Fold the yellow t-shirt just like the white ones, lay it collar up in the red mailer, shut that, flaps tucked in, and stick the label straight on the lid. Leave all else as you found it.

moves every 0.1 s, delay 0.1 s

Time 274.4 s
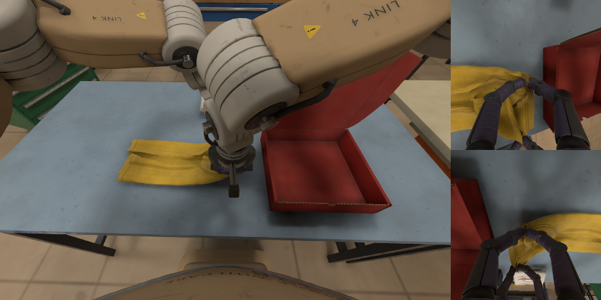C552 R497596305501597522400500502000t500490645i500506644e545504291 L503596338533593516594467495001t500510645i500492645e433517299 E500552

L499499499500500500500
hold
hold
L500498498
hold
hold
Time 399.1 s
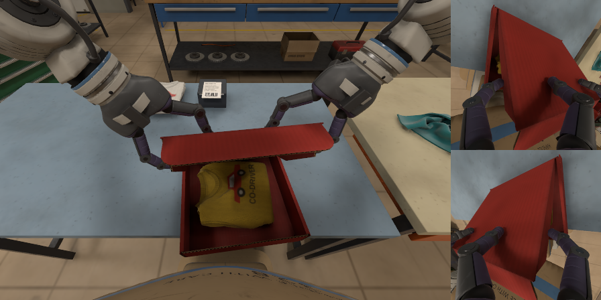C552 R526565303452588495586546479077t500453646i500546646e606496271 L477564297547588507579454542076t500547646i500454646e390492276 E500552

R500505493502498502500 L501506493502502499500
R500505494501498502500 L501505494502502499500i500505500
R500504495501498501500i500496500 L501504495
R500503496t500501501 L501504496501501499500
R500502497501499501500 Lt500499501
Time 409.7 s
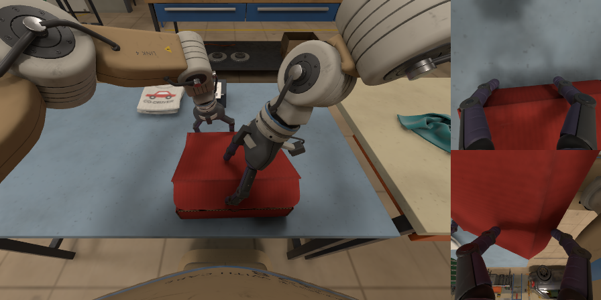C552 R496581293458591495503496400089t500447646i500553646e577497288 L486611353513597521599486501095t500557646i500445647e441524299 E500552

R499499501 L499499495
hold
R500500499 L500498497
R500501499501500500500
R500502499503500500500
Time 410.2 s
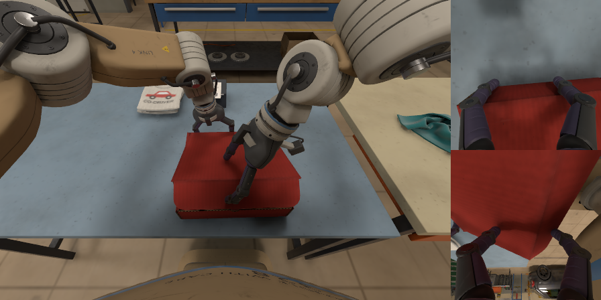C552 R496582294458591495503496400089t500447646i500553646e577497288 L486611352513597521599486501095t500557646i500444647e440523299 E500552

R499503499503500500500
R499504499503500500500
R500504500503500500500
R500503500503500500500
R499504500503500500500 Li500499500
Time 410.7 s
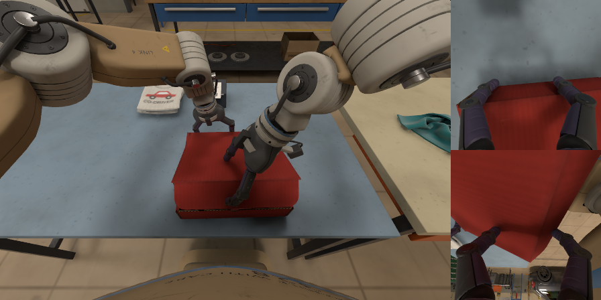C552 R496584294458591500503501400090t500447646i500554646e577497288 L486611352513597521599486501095t500557646i500444647e440523299 E500552

R499504500503500500500i500498501
R500504501503500500500
R500505501503500500500i500496501
R499505501503500500500e496500500
R499504501503500500500
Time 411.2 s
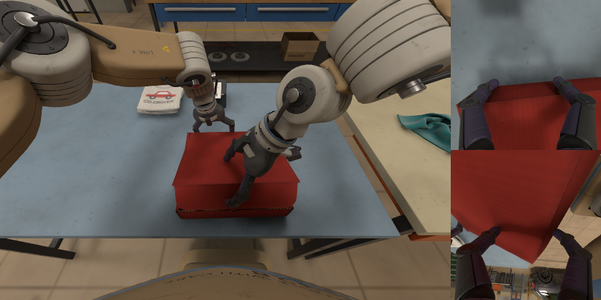C552 R496586295458590503503505400092t500447646i500556646e575498289 L486611352513597521599486501096t500557646i500444647e440523299 E500552

R500503501i500494501
R500503501502500500500i500493501
R499504502502501500500
R499504502502501500500t500503500i500493501
R499503501502500500500t500506500i500490501
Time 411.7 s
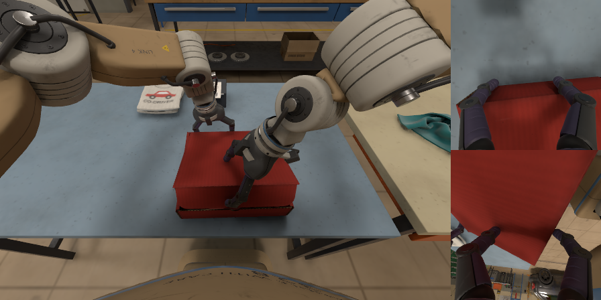C552 R496589296458590507503509400092t500447646i500556646e574498289 L486611352514597521599486501096t500557646i500444647e440523299 E500552

R499503501 L499499498
R500503501 Li500501500
R500502501
R499502502
hold
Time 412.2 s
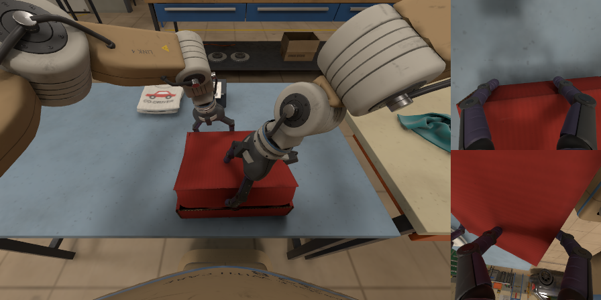C552 R496590297457590508503510401088t500451646i500556647e574499290 L486611353514597521599486501096t500557646i500444647e440523299 E500552

hold
hold
R500501500500500500500
R500501501 Lt500500499
R499501501
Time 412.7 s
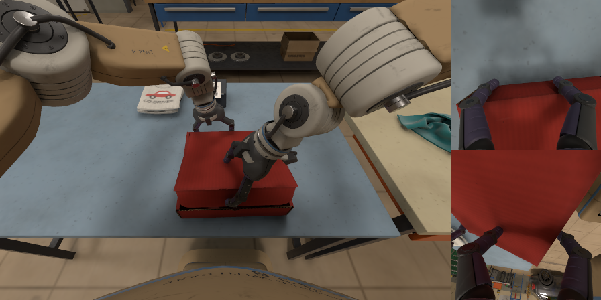C552 R496590297457590509503511401087t500452646i500556647e574499290 L486611353513597521599486501095t500557646i500444647e440523299 E500552

R499501502500501500500
R499502502501501500500
R499504501
R499504501501500500500
R499505501502500500500t500501501i500487501 Lt500500501i500499500
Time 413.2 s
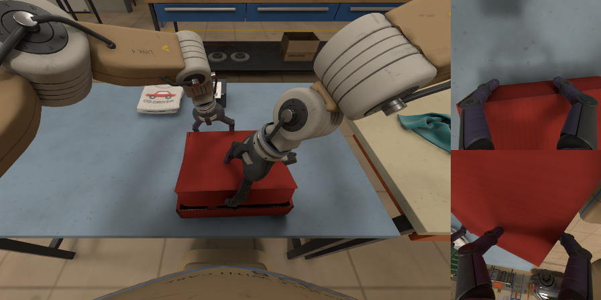C552 R496592298457590511503513401087t500453646i500556647e573500291 L486611353513597521599486501095t500556645i500444647e440523299 E500552

R499505501502500500500t500502501i500486501
R499505502502501500500t500503500i500484500
R499505501502501500500t500505500i500482500
R499505501
R500503501500500500500t500501500i500487501
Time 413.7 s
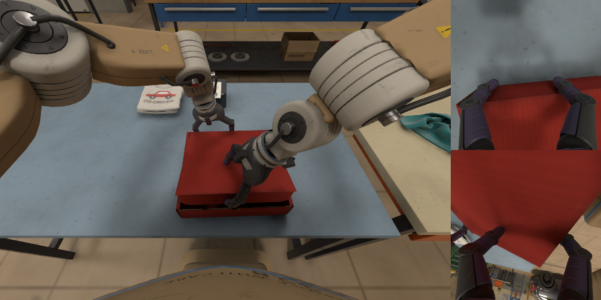C552 R496594298457589515503518402083t500455646i500554646e572501292 L486611353514597521599486501096t500557646i500443647e440523299 E500552

Rt500498501i500491501 Li500501500
Rt500497501i500493501
Rt500496500i500495500
Rt500497500i500495501
Rt500497500i500495501
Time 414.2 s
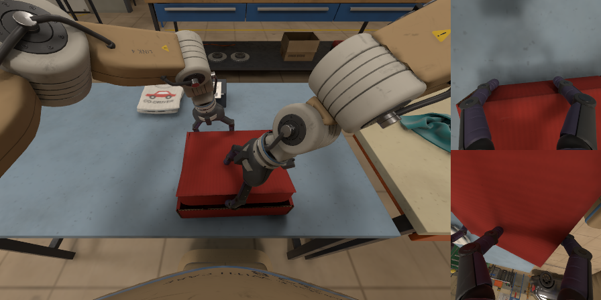C552 R496595298457589515503518402090t500451646i500557646e572501292 L486611353514597521599486501096t500557646i500444647e440523299 E500552

R499499500i500495501
Rt500501500i500490501
Rt500506500i500483501 Lt500500499
Rt500510500i500477501
R499500500
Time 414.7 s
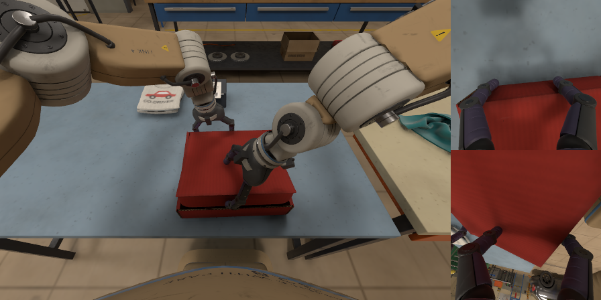C552 R496595298457589514503517402089t500451646i500556646e572502292 L486611353514597521599486501095t500556646i500444647e440523299 E500552

R499501499501500500500i500479500
R499503498502500500500
R499504498502501500500t500506500i500486500
R499504498502501500500t500503500i500491501
R499505499502500500500t500501500i500495501 Lt500500501
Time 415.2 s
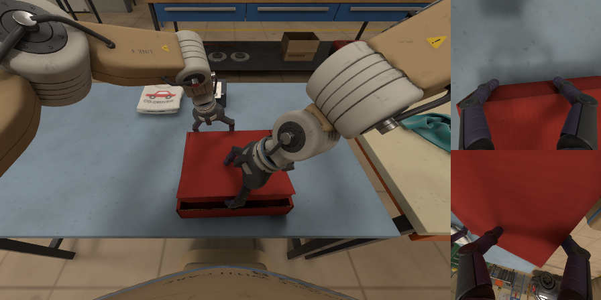C552 R496596298457588518503521402083t500452646i500551647e570502292 L486611353513597521599486501095t500556645i500444647e440523299 E500552

R499505499502500500500t500499500i500497501
R499504499502500500500t500498500i500497500
R499502499i500496500
R500500498499500500500t500497500i500496500
R500499498498500501500t500493500i500499501
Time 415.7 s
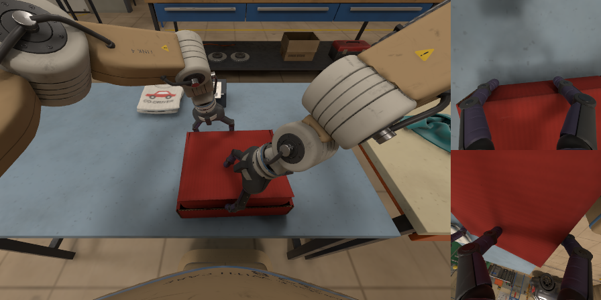C552 R496598297457588519503523403093t500449646i500558646e569503293 L486611353514597521599486501096t500557646i500444647e440523299 E500552

R499499498497500500500t500493500i500499501
R499500497497501500500t500492500i500500501
R499499497497501500500t500495499
R500499497496500500500t500495499
R500500498495500500500
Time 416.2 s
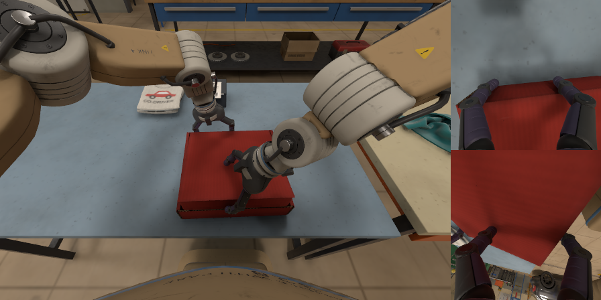C552 R496598296457589514502516401103t500439646i500559647e571504293 L486611352514597521599486501096t500556646i500444647e440523299 E500552

R499500498494500499500i500501500
R499501498493500499500 Lt500500499
R500502498491500499500t500501501
R500502498491500499500t500502501
R500502498491500499500t500503501
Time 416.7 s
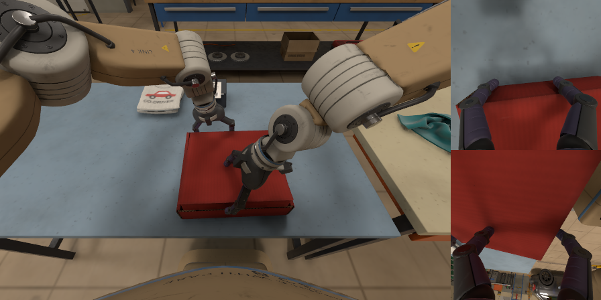C552 R496599296458591502502503400107t500436645i500559647e573506294 L486611352513597521599486501095t500556645i500444647e440523299 E500552

R500502498492500500500t500504501e503506503
R500502499493499500500
R500502499493499500500t500505501
R499501498494500500500t500505501 Lt500501501
R499502498494500500500
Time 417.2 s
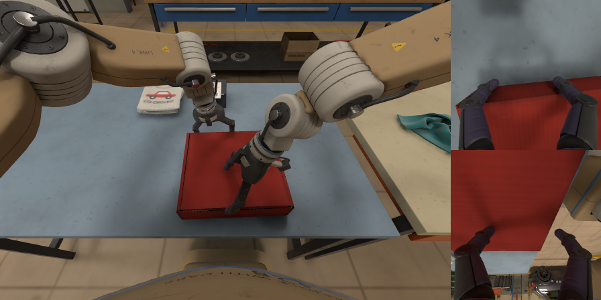C552 R496600296458590492503492400105t500438646i500559647e574509295 L486611352513597521599486501096t500557646i500444647e440523299 E500552

R500502498495500500500t500505501
R500502498495500500500 Lt500499500
hold
Rt500504500
hold
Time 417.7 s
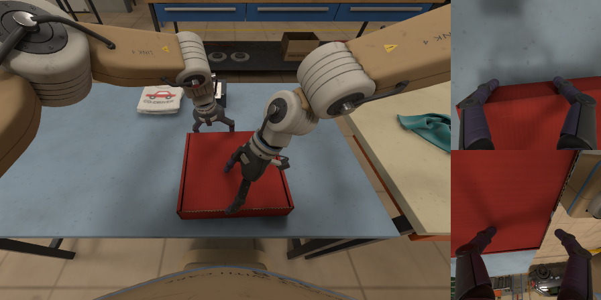C552 R496600296457590488503488401102t500441646i500559647e575511296 L486611352513597521599486501095t500556646i500444647e440523299 E500552

hold
R499490498t500502500i500498500 L499488500501499499500t500498500i500504500
R499479498t500505501i500492501 L499478502501498498500t500493501i500511501
R500478499501497499500t500508501i500486501 L499475503501498498500t500496500i500505500
R501484499502494499500 L499476504501498497500t500497500i500504500
R501488501503491499500t500500499i500499499 L498480504501496495500
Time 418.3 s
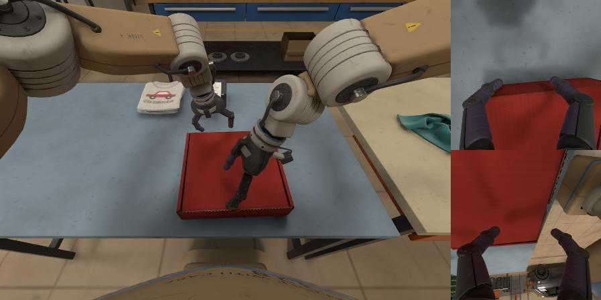C552 R496592296459590486508489401081t500450647i500547648e575506294 L486601355517596524598482504083t500551646i500451647e438518298 E500552

R503489502505489499500t500498499i500500499 L497483504502495493500t500499500i500504500
R506490503506488498500t500499499 L497486504503494491500t500498500
R509490504506488498500t500504500i500497499e499488493 L496487505504493489500t500497500i500505500
R511491506507487498500t500506500e500488492 L495488505504493489500t500496500i500504500
R513491508507486499500i500495500e502490493 L494488504504492488500t500491500i500505500
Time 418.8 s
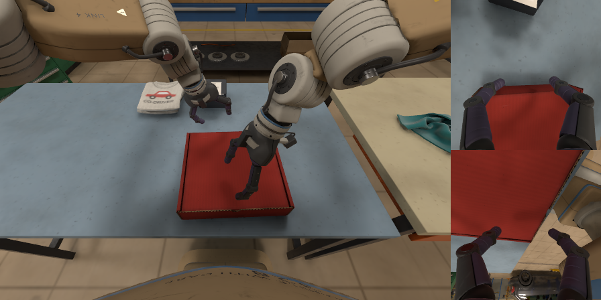C552 R500588298464593488529499404079t500451646i500547646e575499290 L485594358529591531593466514075t500548646i500456647e425516299 E500552

R515492510507485498500t500503500 L494488505504491488500t500497500i500504500
R516492510507485498500t500502500i500495500 L493490505504492488500t500493500i500505500
R517494511508485498500t500502500 L492493505504492487500i500504500
R518495512508484498500t500508500i500495500 L493494506504491486500i500505500
R517496511508484498500t500503500i500496500 L493496507504491487500t500495500i500505500
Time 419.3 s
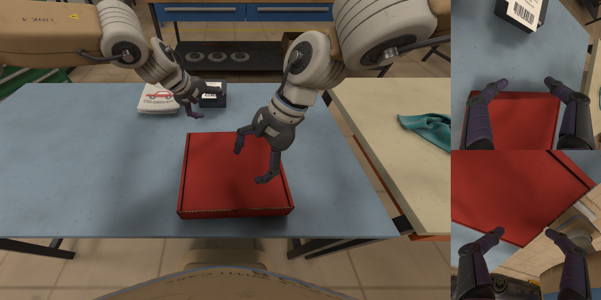C552 R510585305470595491555510417069t500456646i500541647e578495286 L482590362543579544579444525060t500539646i500462647e409520299 E500552

R516496511508484498500t500505500i500495500 L494498507505491487500t500498499
R514498511508484498500t500505500i500496500 L494499507505491487500t500493499i500509499
R513498510508484498500i500495500 L493500508505491486500t500495500i500505500
R512499510508484498500t500505500i500495500 L493502508505491486500i500505500
R511499510508484498500t500505500i500495500 L494504508504491487500t500496500i500504500
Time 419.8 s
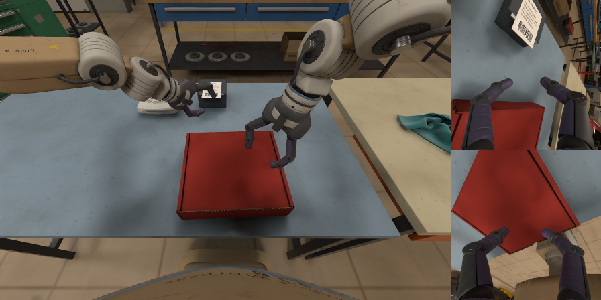C552 R518584311475597497578518440054t500464646i500535647e579492283 L478590367552563558557424531045t500532646i500470647e397529297 E500552

R510499510508484498500t500505500i500495500 L495505508504491487500t500495500
R510499510508485498500t500505500i500495500e502502501 L494505508505491487500t500495500i500505500
R510499509507486498500t500505500i500495500 L495505508505492488500t500495500i500504500
R510500509507486498500t500503499i500496499 L496506509504492488500t500498500
R509500509507486499500t500506499i500490498e503503502 L496506510504492488500t500495499i500508498
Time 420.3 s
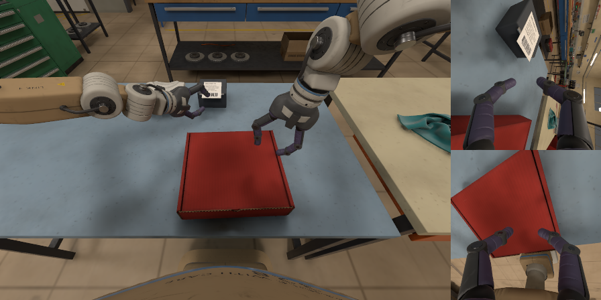C552 R523584317478598504592522467040t500471646i500528647e580491283 L475593373554546570533412533033t500526646i500476647e391541295 E500552

R508500508507487499500t500505500i500495500e505506503 L496506509505492489500t500499500i500502500
R508500508506488498500e504505503 L497507510504493490500t500495499i500507498
R507500508506488498500t500500501i500502501e504505503 L498508511504493490500t500498501i500500501
R506499507506489499500t500503499i500495499e505507504 L498509512504493491500t500497499i500504499
R506500507505490499500t500501500i500499500 L498512512503494492500t500501500i500498501
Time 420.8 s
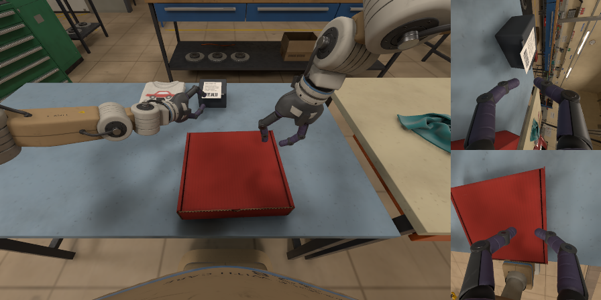C552 R527585322479597510597522492031t500476646i500523646e583494284 L473597379551532580511405530024t500521646i500481646e393553294 E500552

R506501506504491499500t500504499i500494499 L500512512503495492500t500500501
R504500505504493499500t500499501i500501501 L500511511503495493500t500500501
R502499502503496499500t500500501 L500507506
hold
hold
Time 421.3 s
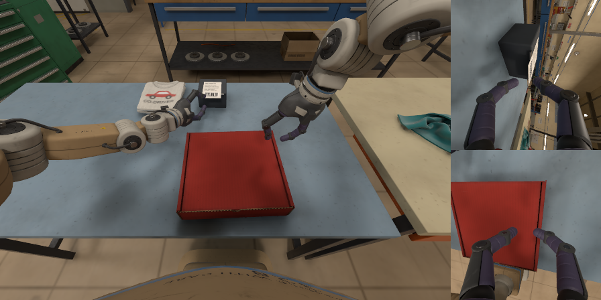C552 R529585325480597513598520504028t500477646i500521647e584494283 L473602384548525584501404528025t500521646i500480646e398561294 E500552

hold
R501499499
L500498499
R500499499 L501498500
L501497500
hold
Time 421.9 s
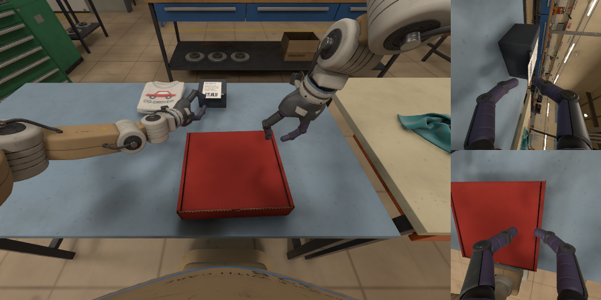C552 R529585325480597513598520504028t500477646i500521647e584494284 L473602385548524584501404527025t500521646i500480646e398561294 E500552

hold
hold
L502499501501500500500
L503499503
L504499504502500500500
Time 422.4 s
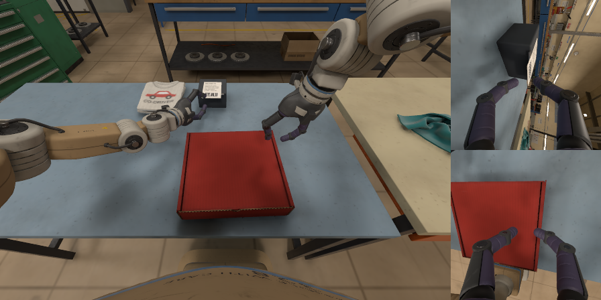C552 R529585325480597513598520504028t500477646i500521647e584494284 L474602386548524584501404526025t500521646i500480646e399561294 E500552

L504499505t500498500i500501500
L504499506502500500500t500499500
L505499507503500500500i500499500
L505499507503500500500t500496499i500505499
L505499507503500500500t500497500i500503500
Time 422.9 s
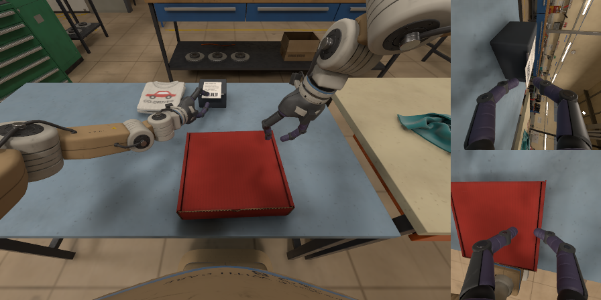C552 R529585325480597513598520504028t500477646i500521647e584494284 L476602390549520585501403523022t500519646i500480646e404563295 E500552

L505498506t500496499i500504499
L504499506502500500500t500499500i500502501
L503499505t500497499i500503499
L503499503502500500500t500500501i500501501
L502498501t500497499i500504498
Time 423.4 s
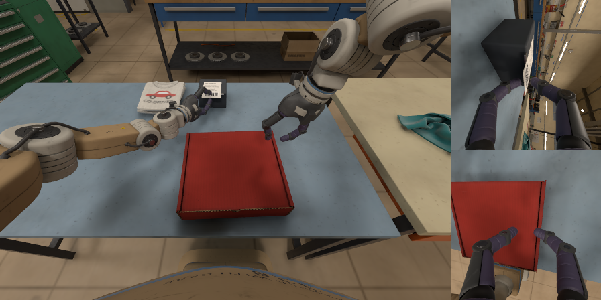C552 R529585325480597513598520504028t500477646i500521647e584494283 L479603393549517586501402519013t500515645i500485646e410565296 E500552

Lt500501501i500499501
hold
Li500498501
Lt500495500i500504500
hold
Lt500494500
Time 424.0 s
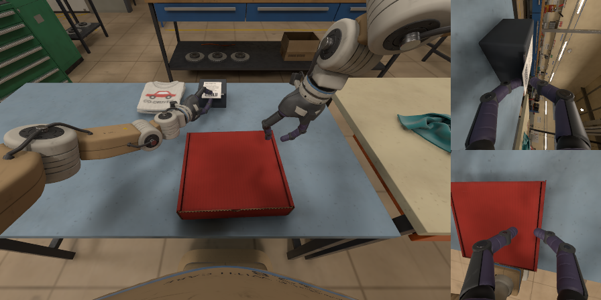C552 R529585325480597513598520504028t500477646i500521647e584494284 L479603393549517586501402519008t500512646i500487646e410565296 E500552

Lt500495500i500504500
Lt500495500i500504500
Lt500495500i500504501
Li500504500
Lt500499500i500501500
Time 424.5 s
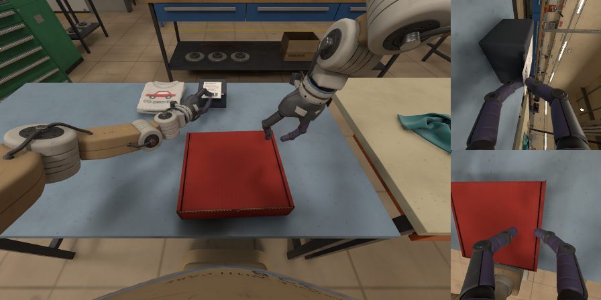C552 R529585325480597513598520504028t500477646i500521647e584494284 L479603393549517586501402519000t500506647i500491647e410565296 E500552

Lt500496498i500506497
Lt500493496i500510494
Lt500491495i500513493
hold
hold
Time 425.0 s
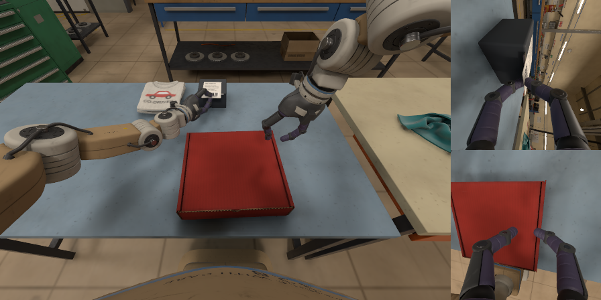C552 R529585325480597513598520504028t500477646i500521647e584494283 L479602394549517586501402519000t500505646i500492646e410565296 E500552

L499499498
L499499497
hold
hold
L499497496
L499496495
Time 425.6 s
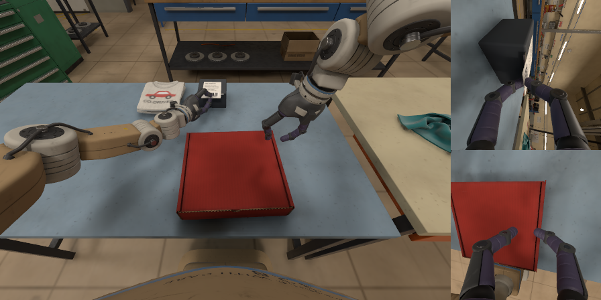C552 R529585325480597513598520504028t500477646i500521647e584494283 L479602393549517586501402519000t500505646i500492646e410565296 E500552

L499495494
L499493493
L499492492
L499492494
L500492495
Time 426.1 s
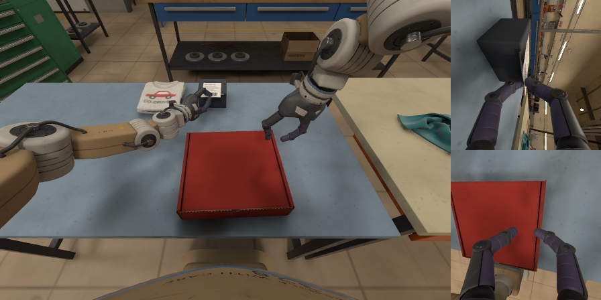C552 R529585325480597513598520504028t500477646i500521647e584494284 L479600391549517586501402519000t500505645i500492646e407563296 E500552

L500492495
L500492494
L500492494
L500492495
L500493496
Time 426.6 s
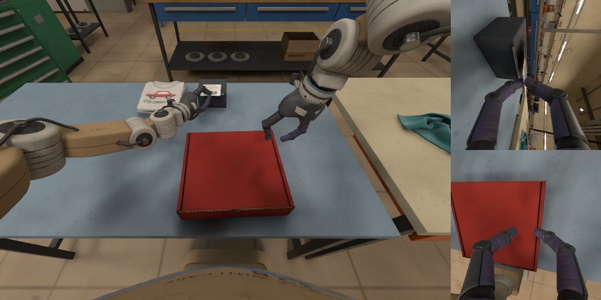C552 R529585325480597513598520504028t500477646i500521647e584494284 L479597389549517586501402519000t500505645i500492646e404561296 E500552

L500494496
L500495496
hold
hold
L500498499
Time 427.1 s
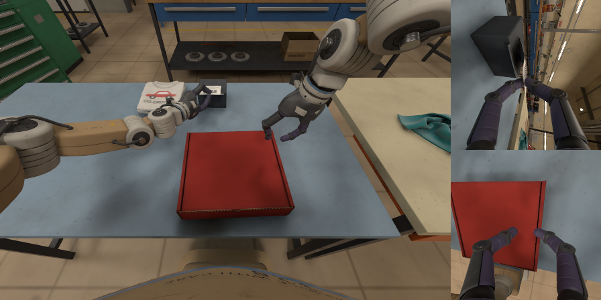C552 R529585325480597513598520504028t500477646i500521647e584494284 L479595388549517586501402519000t500505645i500492646e402560296 E500552

hold
hold
hold
L500492496
L500485494
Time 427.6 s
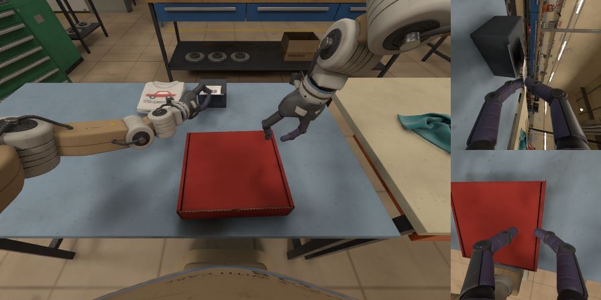C552 R529585325480597513598520504028t500477646i500521647e584494284 L479594387549517586501402519000t500505645i500492646e402560296 E500552

L501480493e495487502
L502479491
L502480490
L502480489
L503483487
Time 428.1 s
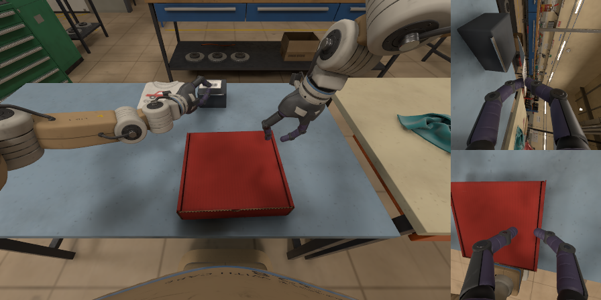C552 R529586325480597513598520504028t500477646i500521647e584494284 L480583382549517586501402519000t500505645i500492646e398554296 E500552

L504484485
L506487482
L507490481499499500500
L508491478
L510491475499500500500
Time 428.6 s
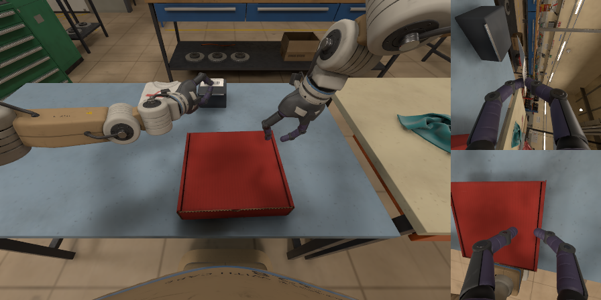C552 R529586325480597513598520504028t500477646i500521647e584494284 L483578373548518586501402520000t500505645i500492646e395551295 E500552

L512492473499500500500
L513494471499500500500
L513495470499500500500e506500503
L512496471e506499503
L510498472499500500500e507501503
